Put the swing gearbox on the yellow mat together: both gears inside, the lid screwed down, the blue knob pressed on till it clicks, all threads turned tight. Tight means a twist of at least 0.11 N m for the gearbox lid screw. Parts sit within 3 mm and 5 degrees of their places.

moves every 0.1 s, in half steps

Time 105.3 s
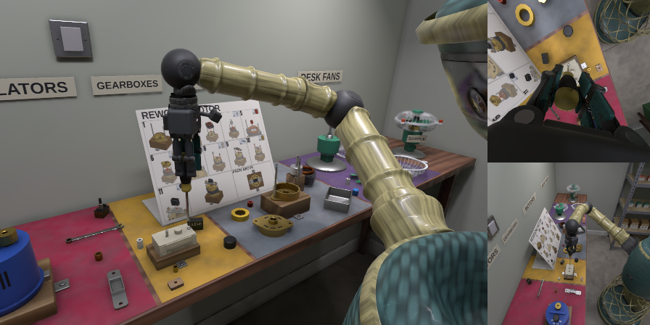C521 R468569421503600501482501402031e575540464

R499510497500522500500
R499512497500534500500
R500510496500546500500e503498499
R498506495500566500500e504494497
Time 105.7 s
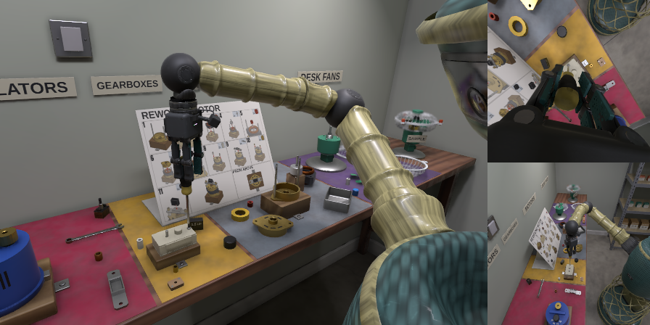C521 R468571421503600500458501409031e575539464

R496504494500584500500
R495504493500594500500
R494504495500600500500e506480492
R493504496499602502500e505484494
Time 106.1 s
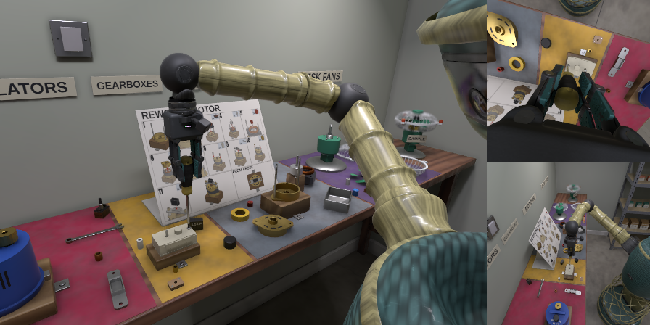C521 R467571420502600499410502457031e576534462

R492504498499604502500e508482493
R494504499499602502500e510480489
R494504499499602502500
R493504501499604502500e508478488
